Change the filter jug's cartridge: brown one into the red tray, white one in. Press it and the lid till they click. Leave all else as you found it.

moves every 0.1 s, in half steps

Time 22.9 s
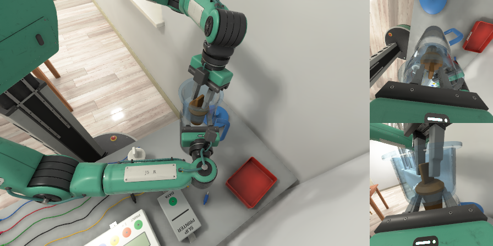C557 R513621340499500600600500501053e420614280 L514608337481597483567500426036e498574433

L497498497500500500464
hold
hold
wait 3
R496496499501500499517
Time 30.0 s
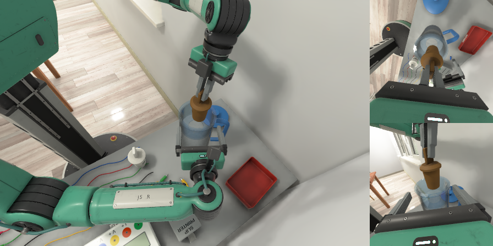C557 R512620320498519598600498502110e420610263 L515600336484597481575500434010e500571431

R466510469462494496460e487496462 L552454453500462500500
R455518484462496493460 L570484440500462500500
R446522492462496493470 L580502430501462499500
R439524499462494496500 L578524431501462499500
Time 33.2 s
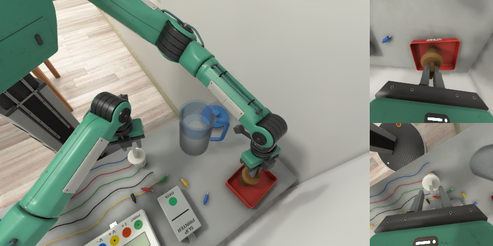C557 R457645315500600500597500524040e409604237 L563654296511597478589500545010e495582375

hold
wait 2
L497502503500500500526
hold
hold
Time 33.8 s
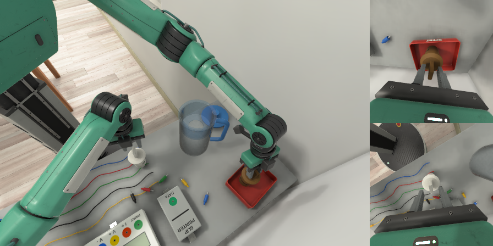C557 R457645315500600500597500524040e410604237 L563655296511597478589500545036e495582375

hold
R497500500 L496494501
R499514496500504500500 L497480503
R498530493500508500500 L497466503
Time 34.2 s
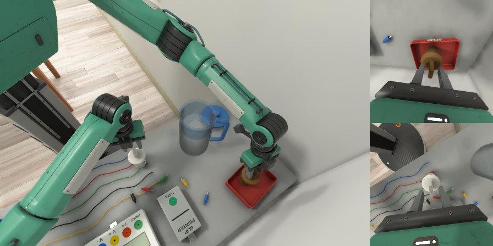C557 R457647314500600500597500522040e409604236 L563652296511597478589500545036e495582376

R500544494 L499452501
R500548497 L497448500
R497542500 L497454500
R497536500 L496468501
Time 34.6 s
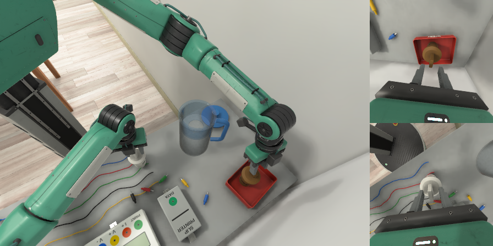C557 R457656314500600500598500521040e406606237 L563643296511597478589500545036e497580379

R499526501 L497482500
R500520500
R500510500
hold
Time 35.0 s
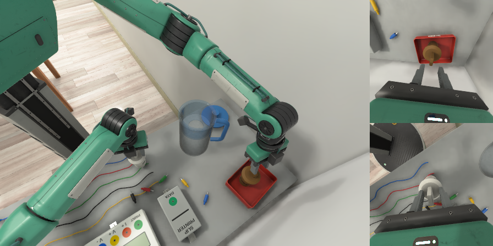C557 R457660314500600500598500521040e405607237 L563642296511597478589500545036e498579380

R497502500500500500460
hold
hold
hold
R499500501
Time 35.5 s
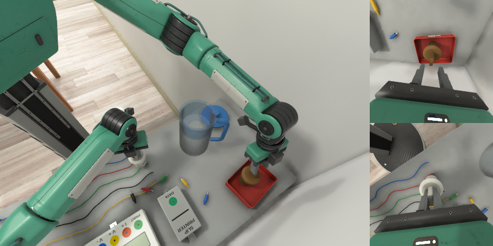C557 R457660314500600500598500521010e405607237 L563642296511597478589500545036e498579380

R499488501
R497474500
R497466500
R497470500
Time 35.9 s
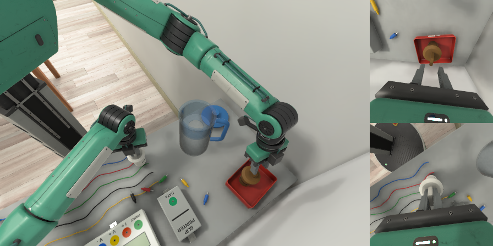C557 R457655314500600500598500521010e406606236 L563642296511597478589500545036e498579380

R499482501
hold
hold
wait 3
L497498503
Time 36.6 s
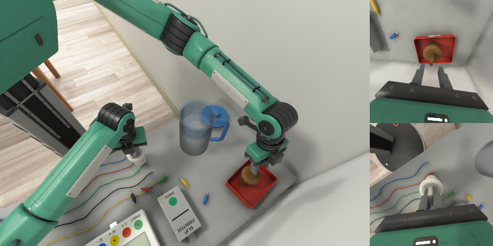C557 R457654314500600500598500521010e407605236 L563642296511597478589500545036e498579380

L496498504
hold
hold
hold
L496492510501504499524
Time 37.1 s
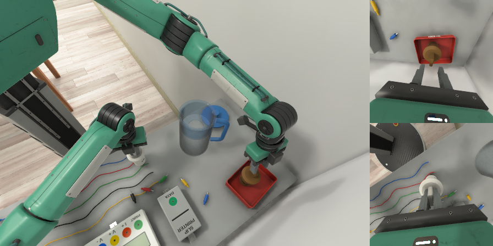C557 R457654314500600500598500521010e407605236 L563642297511597478589500545036e498580380

L493484518504512496500
L489474531508520494500
L486468540510526493500
L485462547511530491500
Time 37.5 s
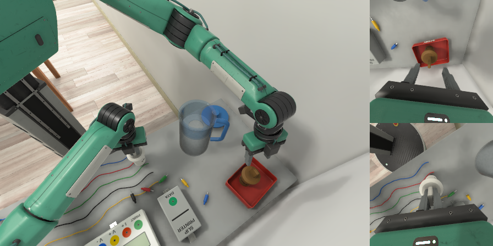C557 R457654314500600500598500521010e407605236 L561637304513598482595493530060e500579388

L484462551513534490500
L482460553514534491500e515478551
R500496500 L482460553514534491500
R504486501 L484460551513534490500
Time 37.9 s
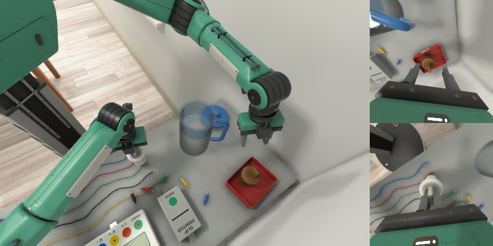C557 R457654314500600500598500521010e407605236 L558629313516598488599485508060e502575400

R511470506499502499500e514498508 L484464551513534490500
R523448511499504499500 L484468554514534491500
R533430515500504500500e551466508 L482474555514534491500
R541416518500504500500e571440502 L484482557514532491500
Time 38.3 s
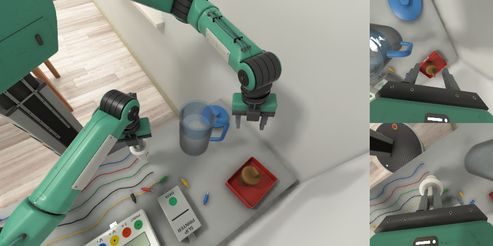C557 R463642316500600500598500518010e413602238 L555622326521598493595478478060e504572412

R543410519500504500500e579422499 L482488558514532489500
R544408521500504500500e578414500 L481492560514534489500
R544406521500504500500e574408502 L478496562514534491500
R544406518501506501500e568402505 L480498561514534491500
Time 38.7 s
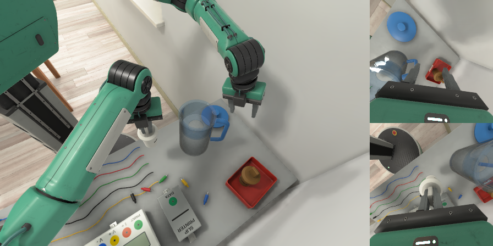C557 R473623321500600500599500515010e430585239 L551621339527596497584475453060e502569425

R543404519e562396508 L480500561513534490500
R544406518501504499500e554402513 L479504558513534490500
R545410519501504499500e547406518 L481510557514534491500
R554416522500506500500e544410526 L482516555514534491500
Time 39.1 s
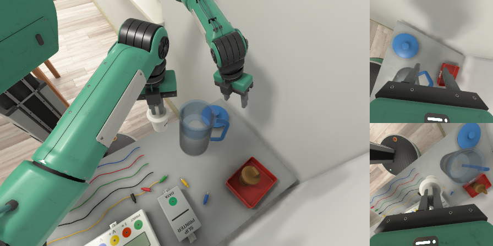C557 R482606324500600501599500512010e442563242 L548623350533594499570475433060e499566438

R564426526500506500500e540432542 L482520553513532490500
R577450533501506499500e536458555 L484526551513534490500
R585474536501504499500 L484530548513534490500
R588492536499504499500 L484534545514534489500
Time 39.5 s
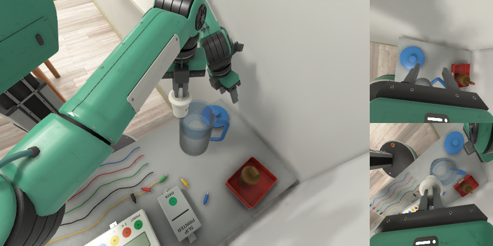C557 R501595332499600501600501508010e450552253 L545630362540592499546478414060e495565449

R581498532499504499500 L485536541514534489500
R557506522500504497500 L486540537513534490500
R531512511 L488548533513534490500
R511510503 L488552524513534490500
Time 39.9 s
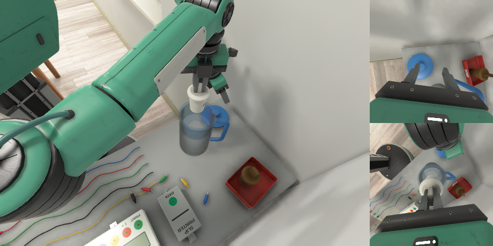C557 R512596337500600500600500506010e454550264 L543639370547588497522485404060e490565456

R504504499 L490554519513532490500
L493558513514532489500
L496558510514534489500
L496554504513532490500
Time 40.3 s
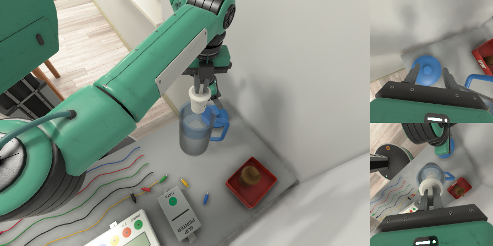C557 R513597336500600500600500506010e454550264 L542652373552585493497494400060e488568458

L497548500510528493500
L497534497507520496500
L499518499504512496500
L497506500
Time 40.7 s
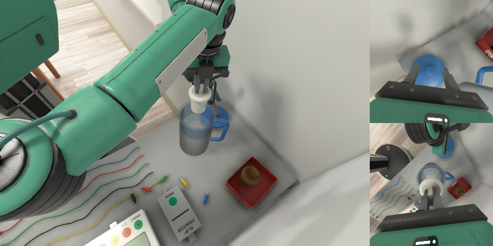C557 R513597336500600500600500506010e454550264 L542659373554584490483500401060e488571457

L497502500501502499500
hold
R497498500
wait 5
R494496497
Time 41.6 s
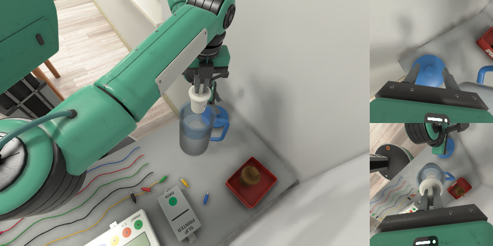C557 R513597337500600500600500506010e454550265 L542659373554584491483500401060e488571457

hold
hold
hold
R496518496 L499520499
